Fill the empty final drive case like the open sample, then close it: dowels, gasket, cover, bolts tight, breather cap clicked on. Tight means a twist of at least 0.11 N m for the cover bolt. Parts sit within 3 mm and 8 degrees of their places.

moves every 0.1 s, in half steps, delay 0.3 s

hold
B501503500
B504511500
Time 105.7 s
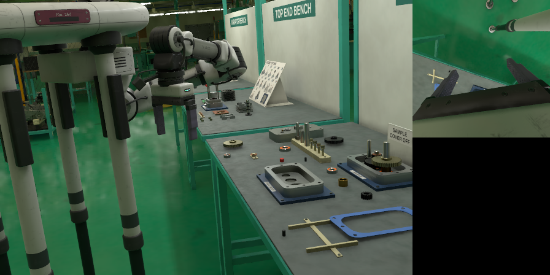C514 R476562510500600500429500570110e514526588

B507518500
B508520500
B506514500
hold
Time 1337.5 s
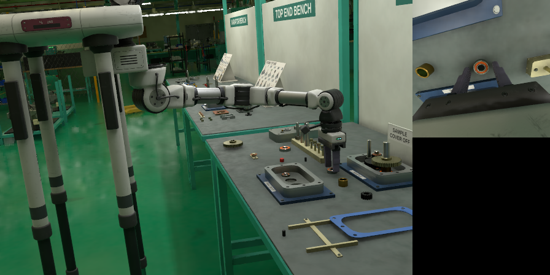C514 R594621595500600500483500599050e526562656

R500500500500500500460
R500500500500500500460
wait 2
R500500500500500500462
hold
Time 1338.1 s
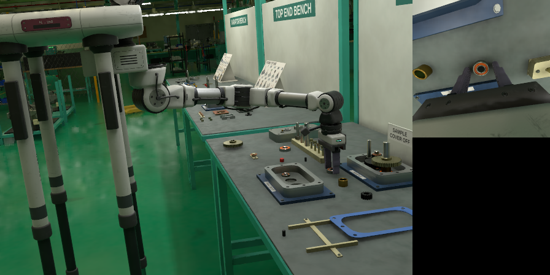C514 R594622595500600500483500599045e526562656

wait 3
R497470497
R489440494
R467430483e499472509
R446438468e495482513
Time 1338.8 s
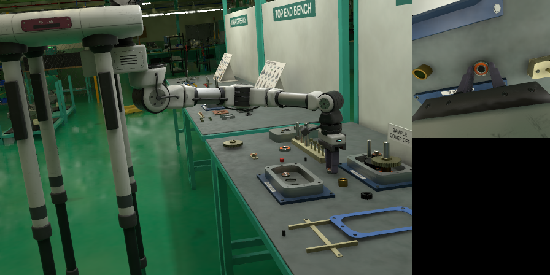C514 R593620595500600500483500599034e526561656

R426464457
R413486452
R405498448
R405502448
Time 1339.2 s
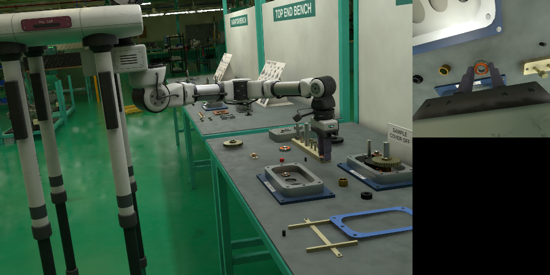C514 R583608589501600500483500599034e525557659

R410512451
R421524455e502524490
R447540470
R475548487
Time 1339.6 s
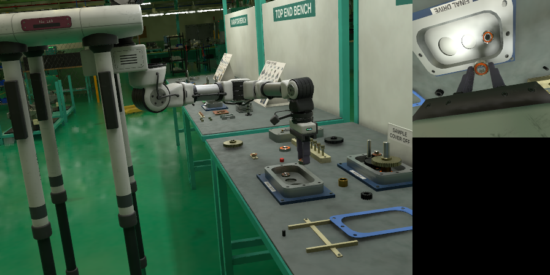C514 R565608579501600500483500599034e525557660

R491532495
R499510498
hold
hold
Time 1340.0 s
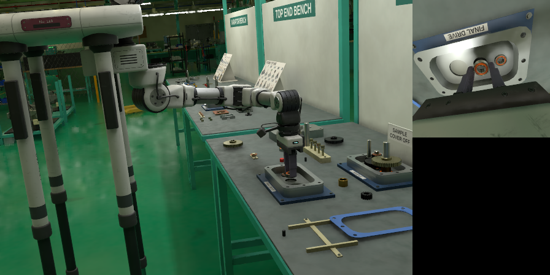C514 R556616574500600500483500599034e525562658

hold
hold
R500500500
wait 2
R500502500
R500504500
R500506500
R500508500
R500510500
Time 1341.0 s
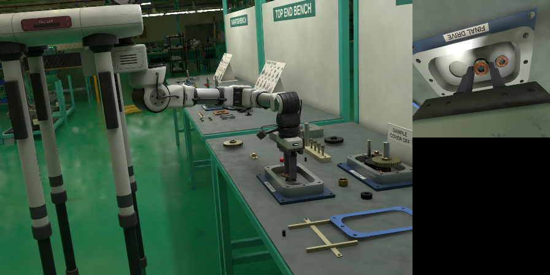C514 R556617573500600500483500599034e525563658

R500512500
R500510500
R500508500
hold
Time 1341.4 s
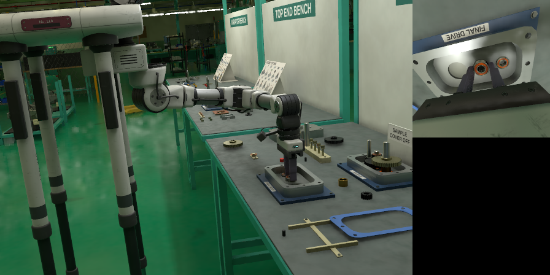C514 R556619573500600500483500599034e525564658

hold
R500504500500500500510
R500504500500500500508
hold
hold
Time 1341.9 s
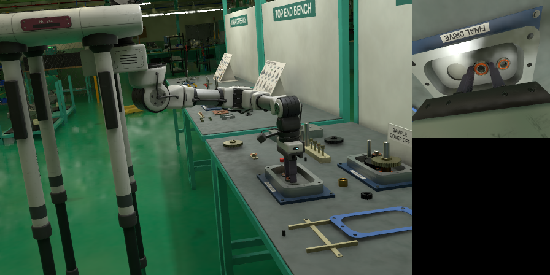C514 R556620573500600500483500599034e525564658

hold
hold
hold
hold
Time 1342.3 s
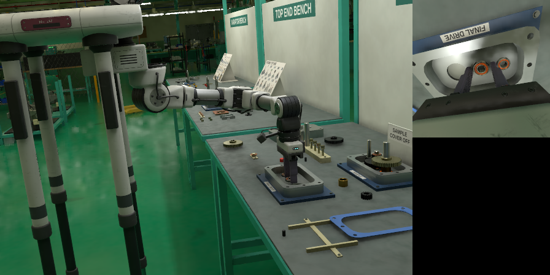C514 R556620573500600500483500599042e525564658

hold
R500478500
R500450504
R503430523500502500500
R507430547500502500504
R511454573500504500500e468486554
R512480592500506500506
